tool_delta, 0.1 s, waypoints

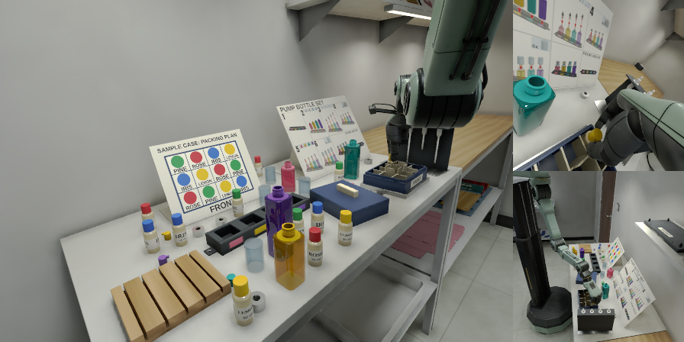R 458 294 918, 2 100 -2, 33 1 94, 16, tips 20 32 149, 21 80 150, 8 54 78, -13 51 69. Base. Camera 378, -2 33 94, 100 7 0

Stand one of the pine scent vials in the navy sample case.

R500499479500500500501t500499500i499500500m500500507r500498509 B500500499
